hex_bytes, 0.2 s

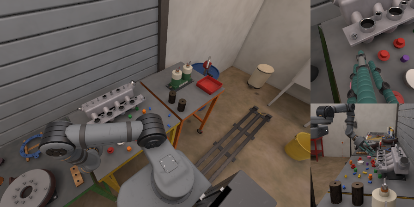R -381 813 416, -30 61 73, 67 -41 62, 34. Base. Camera 1718, 0 76 65, 100 0 0

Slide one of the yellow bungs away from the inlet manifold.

8357888C37BC85F829BBF800800800
